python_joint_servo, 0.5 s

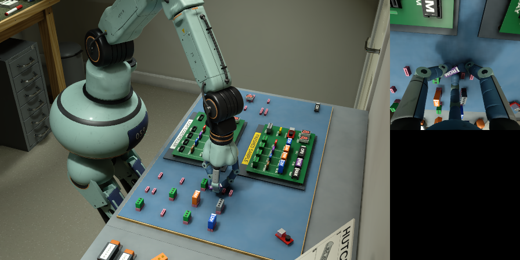R joints 29 32 101 6 40 -9, 422 -249 885, -1 0 -100, 91 -42 0, 15, tips 0 -16 147, 13 8 146, -14 8 147. Torso joints 269. Base. Camera 677 -1129 1684, -29 78 -56, 94 35 1
arm.servo_j([0.512, 0.560, 1.768, 0.106, 0.696, -0.155])
arm.gripper.move(0.015)
arm.move_thumb(0.000, -0.016, 0.147)
arm.move_index(0.013, 0.008, 0.146)
arm.move_middle(-0.014, 0.008, 0.147)
torso.move(0.269)
base.move(0.000, 0.000, 0.000)

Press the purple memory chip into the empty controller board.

arm.servo_j([0.511, 0.511, 1.772, 0.100, 0.741, -0.225])
arm.gripper.move(0.000)
arm.move_thumb(0.000, -0.010, 0.144)
arm.move_index(0.008, 0.005, 0.143)
arm.move_middle(-0.007, 0.003, 0.143)
